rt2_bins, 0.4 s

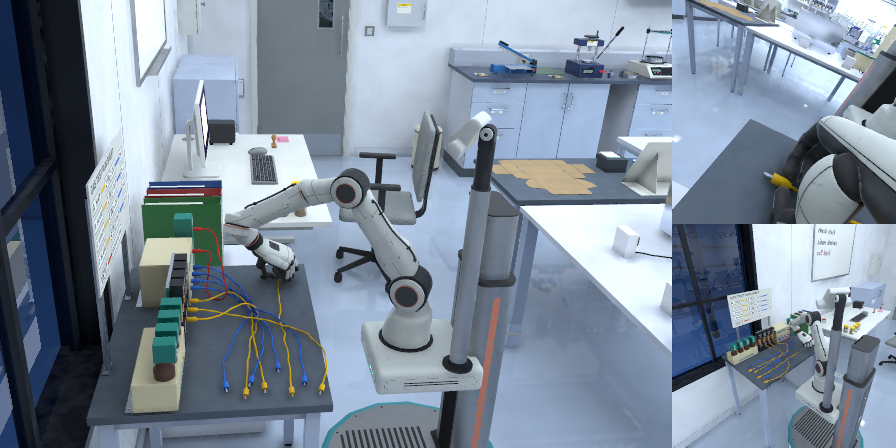R 446 -328 -3, 0 -24 -97, -100 0 0, 5, tips 24 48 154, 25 86 156, 9 62 105, -14 57 94, -31 56 84. Base. Camera 559 1735 1109, -14 -91 -40, -99 13 4

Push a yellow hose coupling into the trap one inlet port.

0 128 128 128 128 128 128 255 128 131 128 129 123 127 128 128 128 128 128 128 128 128 128 128 128 128
